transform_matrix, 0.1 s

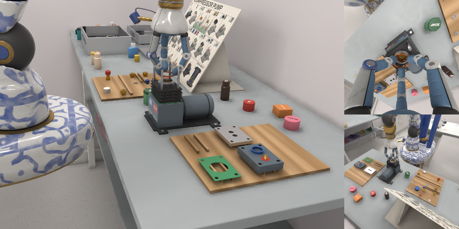R 419 15 149, -3 2 -100, 90 43 -2, 27, tips 0 -21 146, 20 11 147, -19 11 147. Base. Camera 167 -825 406, 28 87 -40, 96 -29 3
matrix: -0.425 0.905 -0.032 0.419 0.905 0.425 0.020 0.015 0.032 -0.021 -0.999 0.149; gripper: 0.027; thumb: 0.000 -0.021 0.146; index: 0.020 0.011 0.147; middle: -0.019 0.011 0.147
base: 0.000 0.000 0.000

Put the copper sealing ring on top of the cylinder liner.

matrix: -0.423 0.904 -0.070 0.421 0.904 0.426 0.043 0.015 0.069 -0.046 -0.997 0.138; gripper: 0.012; thumb: 0.000 -0.012 0.143; index: 0.007 0.004 0.141; middle: -0.006 0.003 0.142
base: 0.000 0.000 -0.001
